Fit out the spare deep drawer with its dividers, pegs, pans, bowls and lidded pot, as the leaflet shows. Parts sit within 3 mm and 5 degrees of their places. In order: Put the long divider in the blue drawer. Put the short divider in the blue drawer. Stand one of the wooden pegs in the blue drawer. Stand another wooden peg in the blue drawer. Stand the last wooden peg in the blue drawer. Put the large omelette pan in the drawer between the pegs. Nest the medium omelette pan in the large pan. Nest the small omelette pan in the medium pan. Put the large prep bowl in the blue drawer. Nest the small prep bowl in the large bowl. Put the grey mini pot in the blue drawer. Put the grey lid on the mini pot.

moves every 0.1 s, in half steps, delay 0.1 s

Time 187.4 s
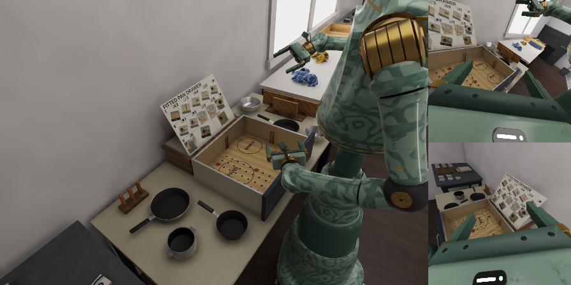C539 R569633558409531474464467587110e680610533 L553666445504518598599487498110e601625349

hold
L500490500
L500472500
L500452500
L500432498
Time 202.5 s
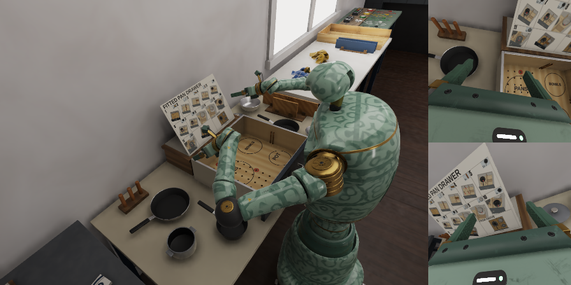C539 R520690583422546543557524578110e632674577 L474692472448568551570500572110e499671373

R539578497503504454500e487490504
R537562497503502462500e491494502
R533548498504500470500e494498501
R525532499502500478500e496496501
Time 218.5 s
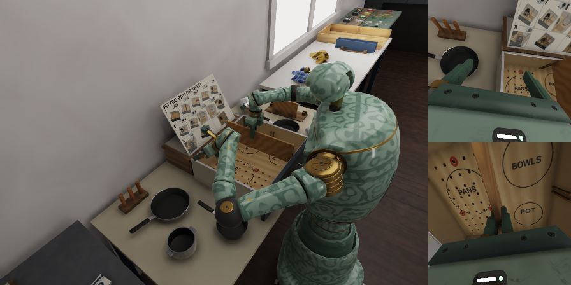C539 R534718525495600492561509578009e595681570 L474692472448568551570500572110e499671373

R497508495509500494500
R495508493509500494500
R497504495
R500500498
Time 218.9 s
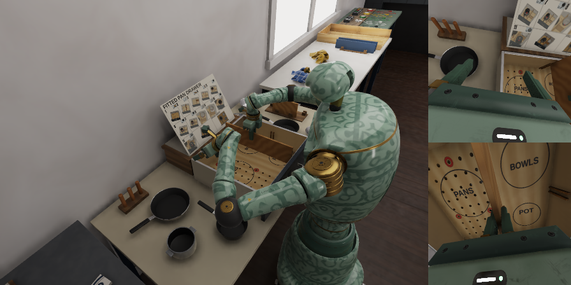C539 R533720524499600498562502579009e590680568 L474692472448568551570500572110e499671373

hold
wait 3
R500498498
hold
R500498498
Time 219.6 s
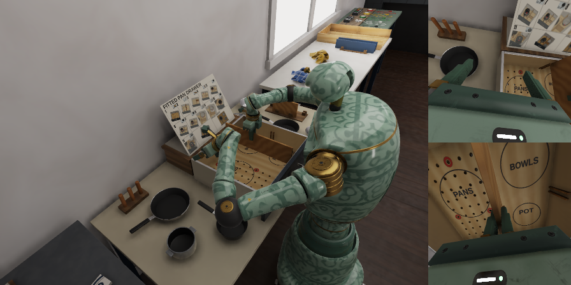C539 R533720524499600498562502579009e590681568 L474692472448568551570500572110e499671373

hold
hold
R500516498500500498500
R500538498503500496500
R500552498e505542485
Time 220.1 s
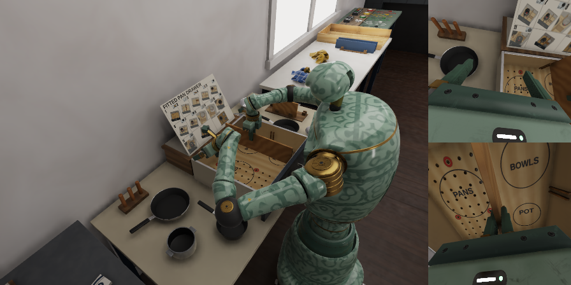C539 R533723524500600499562501579009e590683567 L474692472448568551570500572110e499671373

R500554498
R502552500
R502548500
R502536498
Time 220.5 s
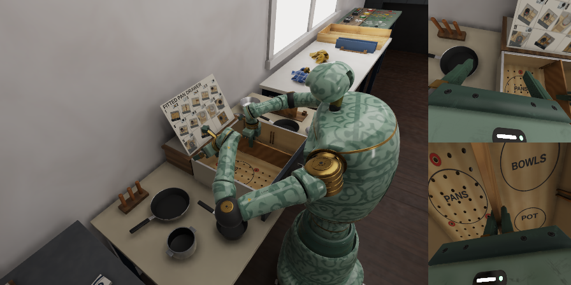C539 R533735524501600499562500579009e592692564 L474692472448568551570500572110e499671373

R502524498
R502514500
R502508500
hold
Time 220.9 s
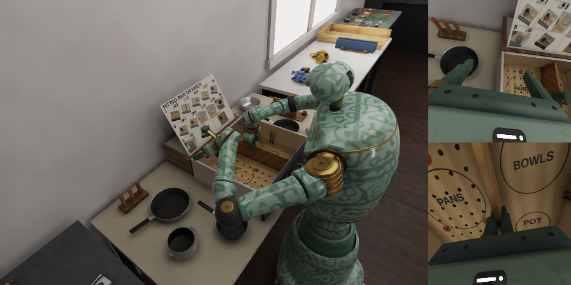C539 R533740524501600499562500579009e593694563 L474692472448568551570500572110e499671373

hold
R500502500500500500513
hold
hold
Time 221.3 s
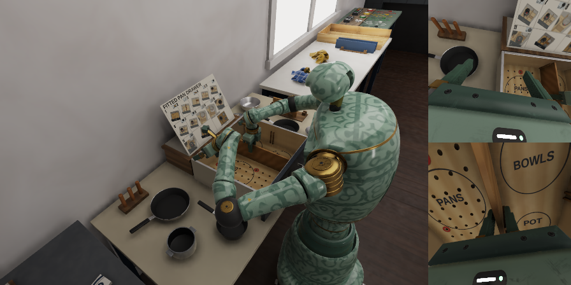C539 R533740524501600499562500579022e593694563 L474692472448568551570500572110e499671373

hold
R502496498
R502482500
R500464500
R500452500
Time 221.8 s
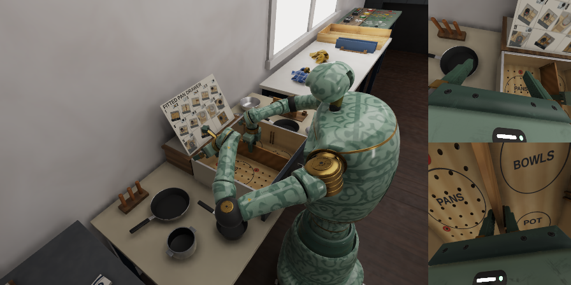C539 R533738524500600499562500579022e593692564 L474692472448568551570500572110e499671373

R500444498
R500436498
R500432500500500500512
R502442500
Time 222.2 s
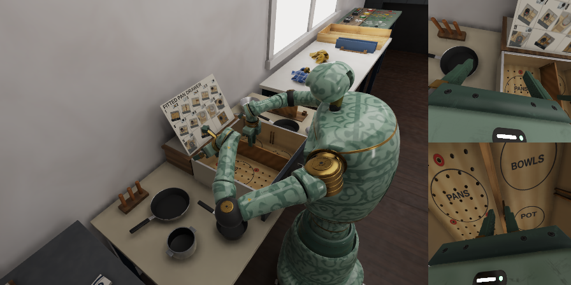C539 R533725524500600499562500579022e590683567 L474692472448568551570500572110e499671373

R502458500
R500478500
hold
hold
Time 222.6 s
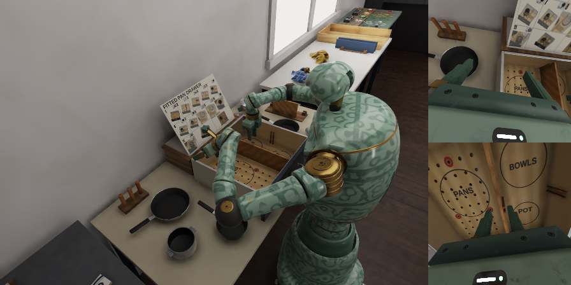C539 R533718524500600499561500579034e588678568 L474692472448568551570500572110e499671373

hold
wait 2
B499498498
B497490492
B493480483
